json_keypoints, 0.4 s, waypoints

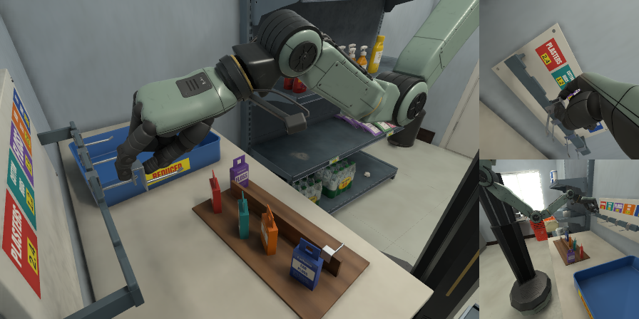R 470 680 324, 49 16 -86, 34 87 36, 0, tips 24 66 141, 28 97 151, 7 43 92, -13 40 81. Camera 178 892 552, 45 -70 -54, -84 -54 -1
{"arm": {"points": [410.7, 661.3, 426.9, 466.4, 671.8, 320.7, 473.1, 689.2, 327.8], "thumb": [24.4, 66.5, 140.6], "index": [28.0, 97.1, 150.7], "middle": [6.7, 42.7, 92.1], "ring": [-12.8, 39.8, 81.3]}}

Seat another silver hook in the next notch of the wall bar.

{"arm": {"points": [431.0, 705.8, 426.4, 487.3, 716.6, 320.6, 494.0, 734.0, 327.8], "thumb": [24.7, 73.8, 136.6], "index": [27.7, 93.4, 150.5], "middle": [7.0, 41.9, 91.7], "ring": [-12.7, 39.8, 81.3]}}
